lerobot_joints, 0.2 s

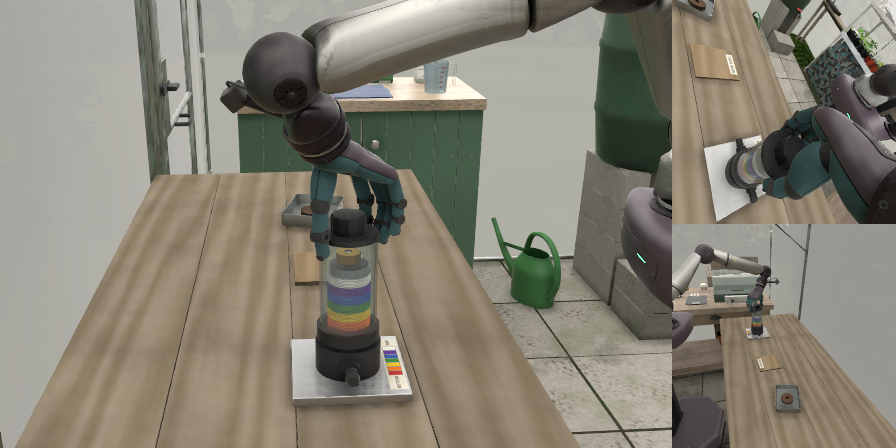R joints -48 53 -34 61 4 103 141, 521 200 179, -1 0 -100, -55 -84 1, 65, tips 16 5 124, 22 84 125, 4 85 125, -13 78 121, -28 81 109. Torso joints 737. Base. Camera 424 1017 499, 13 -93 -35, -99 -13 0
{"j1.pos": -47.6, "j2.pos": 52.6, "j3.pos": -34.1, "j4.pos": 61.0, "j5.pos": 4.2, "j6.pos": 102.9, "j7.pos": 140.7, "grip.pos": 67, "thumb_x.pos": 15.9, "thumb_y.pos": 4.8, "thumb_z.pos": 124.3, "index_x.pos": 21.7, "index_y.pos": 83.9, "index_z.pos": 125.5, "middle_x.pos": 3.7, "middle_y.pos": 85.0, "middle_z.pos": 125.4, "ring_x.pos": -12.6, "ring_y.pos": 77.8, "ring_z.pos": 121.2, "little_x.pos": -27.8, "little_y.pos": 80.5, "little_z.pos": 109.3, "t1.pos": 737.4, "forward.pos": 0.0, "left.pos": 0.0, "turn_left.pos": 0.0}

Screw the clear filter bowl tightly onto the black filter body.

{"j1.pos": -53.2, "j2.pos": 46.8, "j3.pos": -32.9, "j4.pos": 71.1, "j5.pos": -7.1, "j6.pos": 89.3, "j7.pos": 124.7, "grip.pos": 73, "thumb_x.pos": 14.9, "thumb_y.pos": 0.8, "thumb_z.pos": 124.3, "index_x.pos": 21.7, "index_y.pos": 86.9, "index_z.pos": 125.5, "middle_x.pos": 3.7, "middle_y.pos": 88.0, "middle_z.pos": 125.4, "ring_x.pos": -12.6, "ring_y.pos": 81.8, "ring_z.pos": 122.2, "little_x.pos": -27.8, "little_y.pos": 84.5, "little_z.pos": 109.3, "t1.pos": 737.5, "forward.pos": 0.0, "left.pos": -0.1, "turn_left.pos": 0.0}
